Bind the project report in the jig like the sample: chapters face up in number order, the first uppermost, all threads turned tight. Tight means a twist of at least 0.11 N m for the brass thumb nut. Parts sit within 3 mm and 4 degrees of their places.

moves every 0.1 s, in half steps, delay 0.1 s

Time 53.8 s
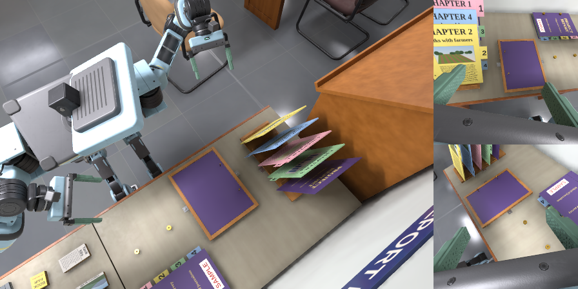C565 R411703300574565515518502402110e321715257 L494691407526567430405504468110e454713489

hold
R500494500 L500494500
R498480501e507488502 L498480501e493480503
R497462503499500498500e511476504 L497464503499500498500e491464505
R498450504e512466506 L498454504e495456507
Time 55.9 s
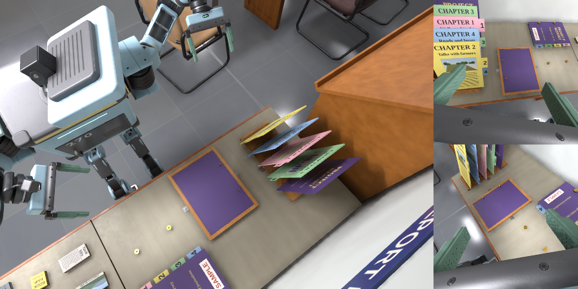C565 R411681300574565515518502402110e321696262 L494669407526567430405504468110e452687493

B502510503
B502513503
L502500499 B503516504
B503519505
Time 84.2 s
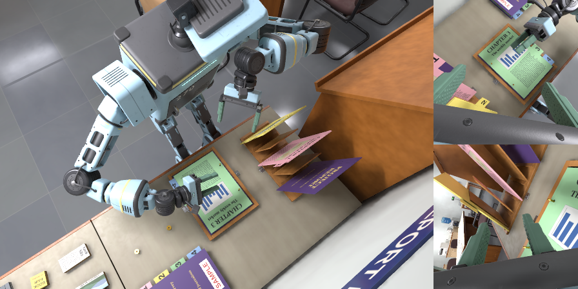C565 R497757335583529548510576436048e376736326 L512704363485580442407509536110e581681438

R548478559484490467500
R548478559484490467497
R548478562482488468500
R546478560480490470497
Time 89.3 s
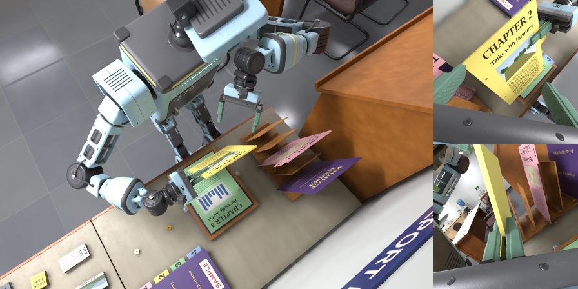C565 R489738336582505557545555430005e372744334 L512704363485580442407509536110e581681438

R491532466526506525500
R491534466526506525500
R491536466526506525500
R491538466527506527500
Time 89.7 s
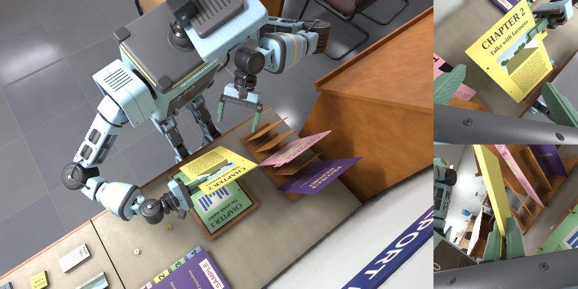C565 R486745328583511555529575441005e371739331 L512704363485580442407509536110e581681438

R489540468527506527500
R489542468526506525500
R489546468526504525500
R491550466526506525500
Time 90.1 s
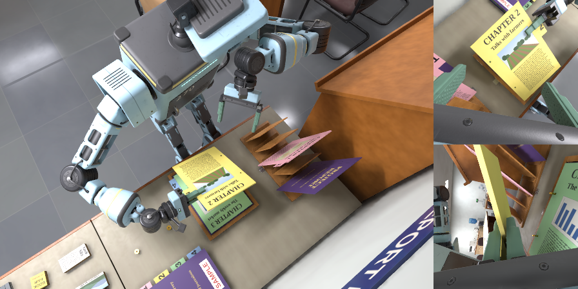C565 R484755321582517554510590457005e372737329 L512704363485580442407509536110e581681438

R490552469526506525500
R489552470526506525500
R490550469526506525500
R493542475519504520500
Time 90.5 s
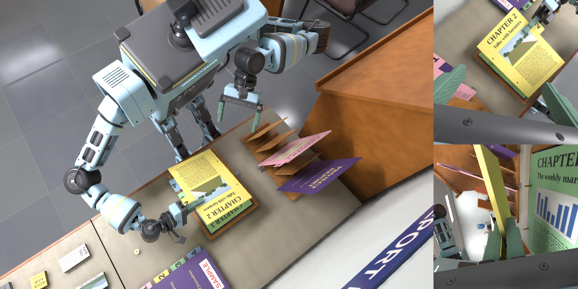C565 R482766314580523555490596474005e375738327 L512704363485580442407509536110e581681438

R495528484513502513500
R498514494508502507500
hold
hold
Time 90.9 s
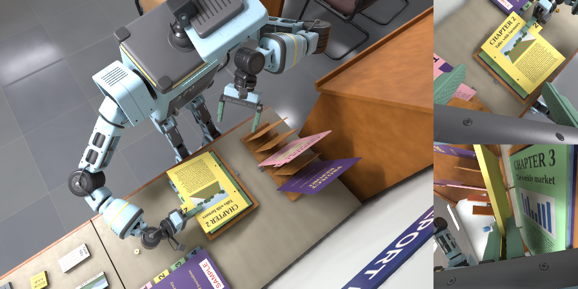C565 R481773310578526556478596485005e378739326 L512704363485580442407509536110e581681438

hold
R505500503
R513502510
R518504516502498499500
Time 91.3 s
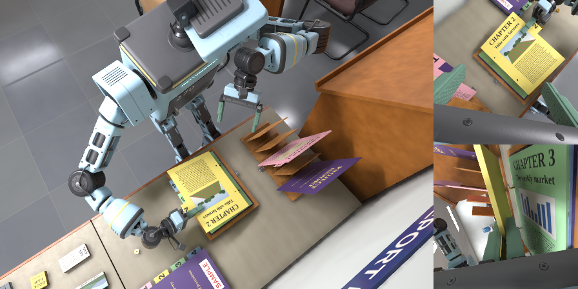C565 R481773311579527556478596485005e379739326 L512704363485580442407509536110e581681438

R520506515
R516508510
R510508510
R504508505
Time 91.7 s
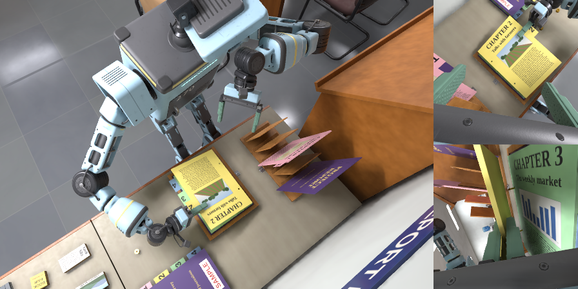C565 R485775314578527557478596485005e381741326 L512704363485580442407509536110e581681438

R501510502
R502510499
R502510499503500500500
R498508501
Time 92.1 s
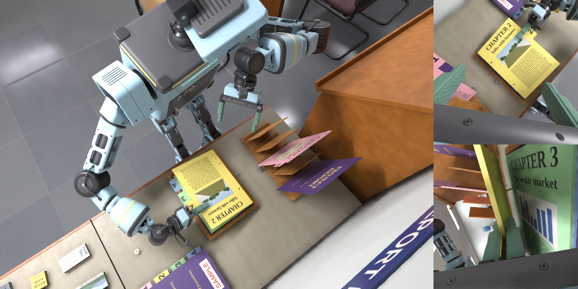C565 R486777314578526557479597485005e382743326 L512704363485580442407509536110e581681438

R498508504
R498512501
R500514500
R500510497
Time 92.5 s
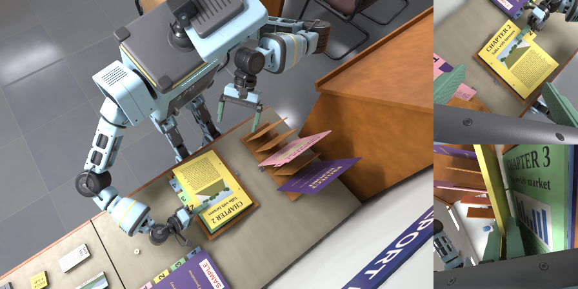C565 R486780315578526557478597485005e382744327 L512704363485580442407509536110e581681438

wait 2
R500500500
hold
R500502500
R500502500500500500523
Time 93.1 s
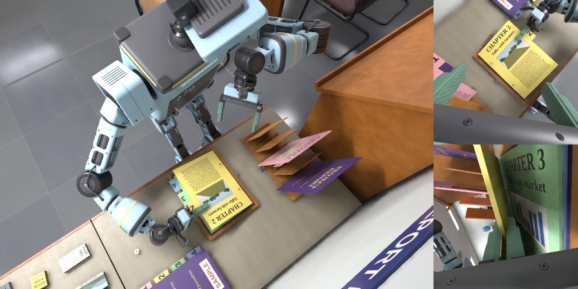C565 R486781315578526557478596485005e383745327 L512704363485580442407509536110e581681438

R500502500
hold
hold
R499500498498500501513
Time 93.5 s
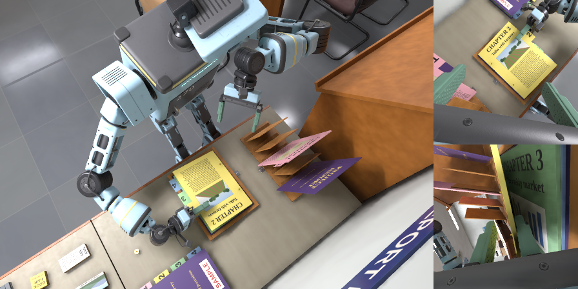C565 R486781315578526557478596485028e383745327 L512704363485580442407509536110e581681438

R499500498493500508500
R496502498487500516521
R493502495483502524500
R492502493481502528521
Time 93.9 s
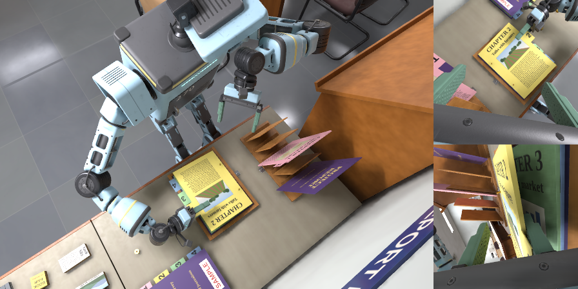C565 R485781314576533556473594480055e382742326 L512704363485580442407509536110e581681438

R492502493481502528500
R488502492483502524500
R479500486489502514500
R471500480495500507500
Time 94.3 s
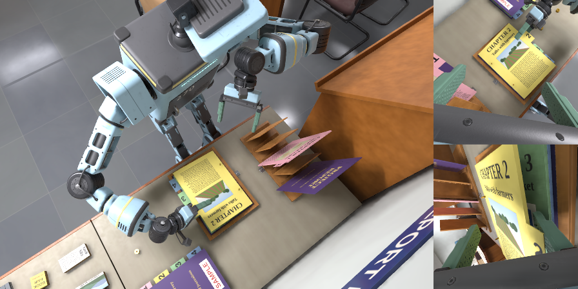C565 R484782313568555548455584469076e380734322 L512704363485580442407509536110e581681438

R460500473
R454492468500500500496
R459466472
R472440481499498498493
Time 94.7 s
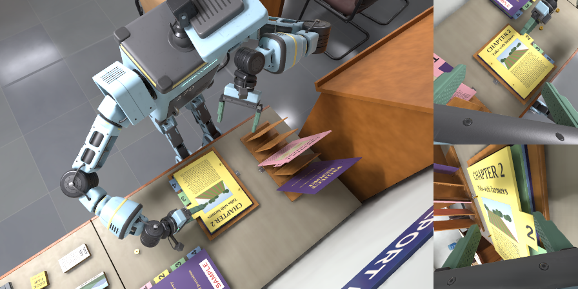C565 R476781307567558547453582467072e376730322 L512704363485580442407509536110e581681438

R503430497494496489500
R534434514489492480497
R556454524486490473500
R567470528483490470496
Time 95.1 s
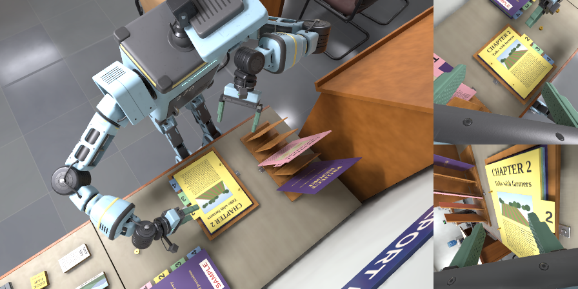C565 R475768306570555547460583462062e373724321 L512704363485580442407509536110e581681438

R569478531482490468500
R571478533482490468497
R571478533482490468500
R569478531482490468496
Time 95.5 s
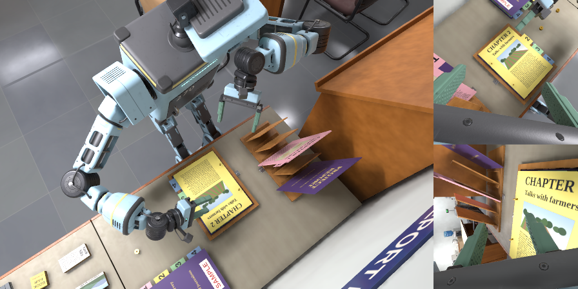C565 R490762313578543546483584449055e378732322 L512704363485580442407509536110e581681438

R569478531482490468500
R568480533482488468497
R568478533482488468500
R568478533482490468496
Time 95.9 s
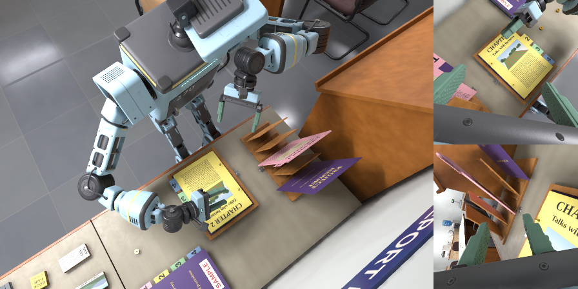C565 R505757320583530548508578438048e388742323 L512704363485580442407509536110e581681438

R566478534482490468500
R565480532482490468497
R565480532483490470500
R566478534483490470496
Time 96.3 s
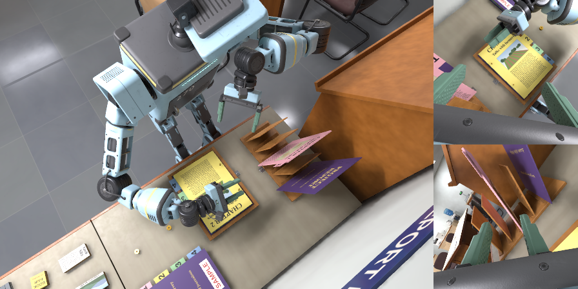C565 R520752327584517551531564429041e402752325 L512704363485580442407509536110e581680438

R566478534482490468500
R562480532483490470500
R549484525488492476500
R534490516492496484500
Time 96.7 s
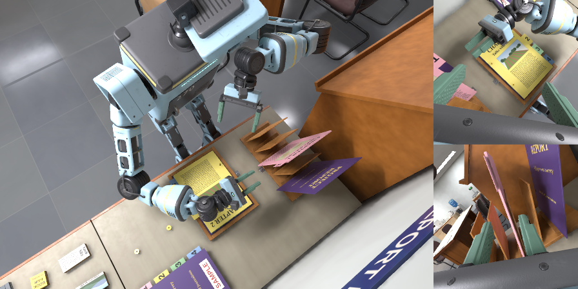C565 R534747335582504557549545425037e417758329 L512704363485580442407509536110e581680438

R516496507
R504498502499498498500
R500500500
R500500500500500500500
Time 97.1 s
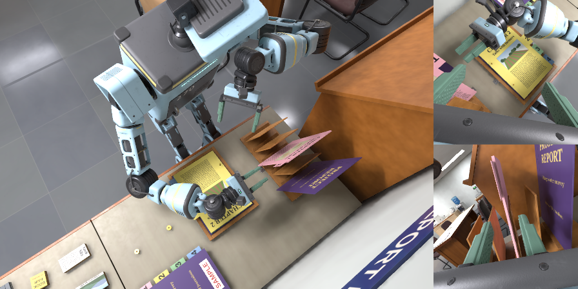C565 R539746337581500559554538425037e423759331 L512704363485580442407509536110e581681438

R503502503
R519500513
R538500528
R553500540
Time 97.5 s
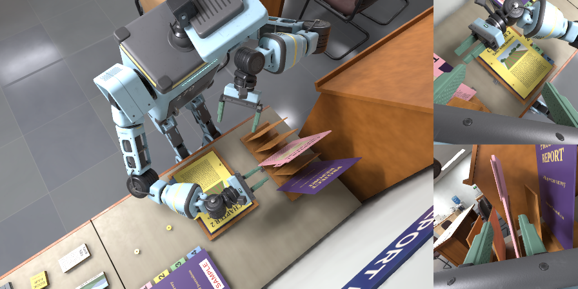C565 R540746338581500559554538425037e424760331 L512704363485580442407509536110e581681438

R559500545500502500500
R558500543
R554500538
R544500532
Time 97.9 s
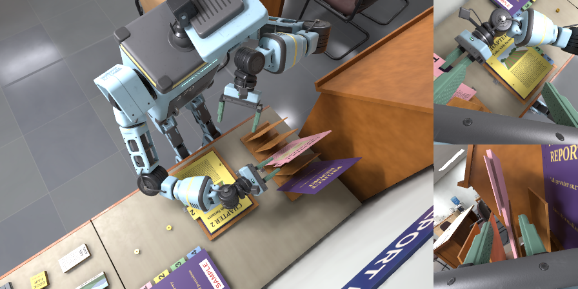C565 R553746347581500558554538425037e434760334 L512704363485580442407509536110e581681438

R533500525
R517500512
R505500503
hold
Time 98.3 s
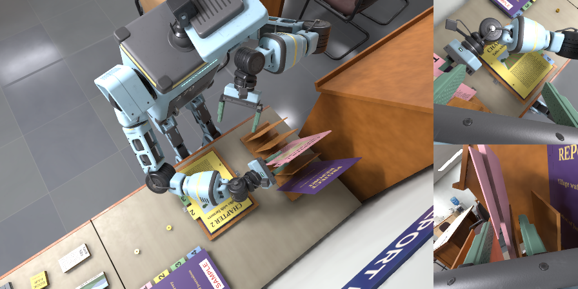C565 R560746353581500558554538425037e441760336 L512704363485580442407509536110e581681438

R500500500500500500463
hold
hold
hold
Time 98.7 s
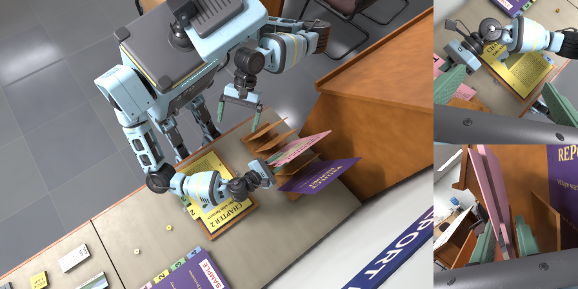C565 R560746353581500558554538425020e441760336 L512704363485580442407509536110e581681438

hold
hold
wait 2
R487482490
R474462477
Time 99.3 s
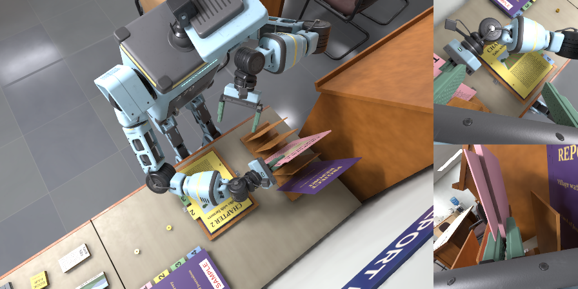C565 R560746353581500558554538425005e441760336 L512704363485580442407509536110e581681438

R450452458
R429458444
R417470439
R414478438
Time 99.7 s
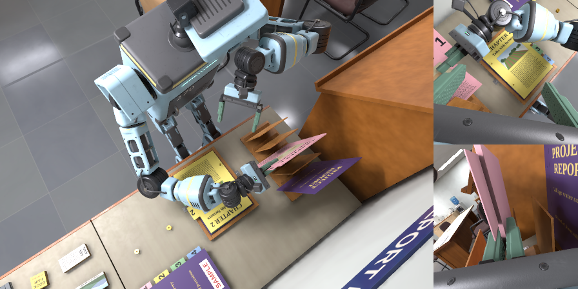C565 R550738344581501558553538424005e432757329 L512704363485580442407509536110e581681438

R413486437
R414490436
R413492437
R411494435
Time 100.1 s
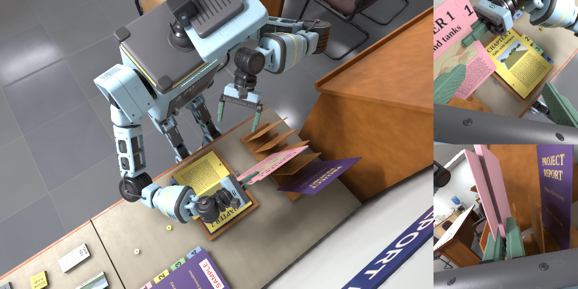C565 R531735330581501558554538425005e417754325 L512704363485580442407509536110e581681438

R411494435
R415498440504500502500
R432512457512502511500
R450526476522504521500
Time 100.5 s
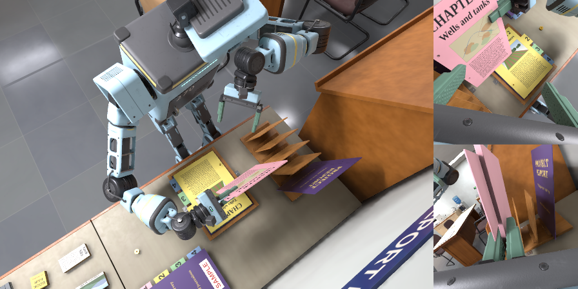C565 R512734317581501558553539425005e403750324 L512704363485580442407509536110e581681438

R461530490527506524500
R468530495526506525500
R471532496527506527500
R469532497529504526500
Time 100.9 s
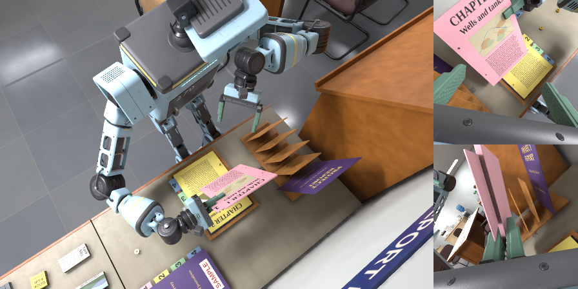C565 R503740313583506556541560432005e393747324 L512704363485580442407509536110e581681438

R469534497527504524500
R469536497526506525500
R469538497526506525500
R469540497526504525500
